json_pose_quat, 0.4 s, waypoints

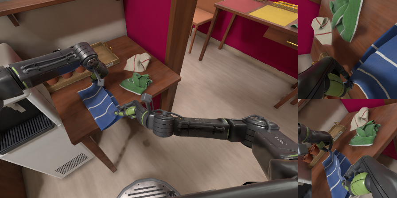R 425 73 47, 14 93 -34, 92 -25 -31, 0, tips 16 41 124, 17 52 125, 6 45 63, -10 43 56, -22 42 51. L 623 184 50, 19 60 -78, -59 70 39, 0, tips 17 -40 124, 17 -53 125, 7 -45 63, -10 -43 56, -22 -42 51. Base. Head -8 52. Camera 97 -10 534, 61 -9 -79, -14 -99 0
{"right": {"position": [0.425, 0.073, 0.047], "rotation": [0.441, -0.700, -0.426, -0.367], "gripper": 0.000, "thumb": [0.016, 0.041, 0.124], "index": [0.017, 0.052, 0.125], "middle": [0.006, 0.045, 0.063], "ring": [-0.010, 0.043, 0.056], "little": [-0.022, 0.042, 0.051]}, "left": {"position": [0.623, 0.184, 0.050], "rotation": [0.186, -0.271, 0.904, 0.274], "gripper": 0.000, "thumb": [0.017, -0.040, 0.124], "index": [0.017, -0.053, 0.125], "middle": [0.007, -0.045, 0.063], "ring": [-0.010, -0.043, 0.056], "little": [-0.022, -0.042, 0.051]}, "base": [0.000, 0.000, 0.000], "head": [-0.140, 0.908]}

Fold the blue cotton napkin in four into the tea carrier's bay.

{"right": {"rotation": [0.435, -0.703, -0.429, -0.365], "thumb": [0.016, 0.052, 0.119], "index": [0.019, 0.040, 0.120], "ring": [-0.011, 0.042, 0.056]}, "left": {"position": [0.623, 0.186, 0.050], "rotation": [0.187, -0.273, 0.905, 0.266], "thumb": [0.017, -0.052, 0.120], "index": [0.018, -0.042, 0.120], "little": [-0.021, -0.041, 0.052]}, "head": [-0.142, 0.907]}
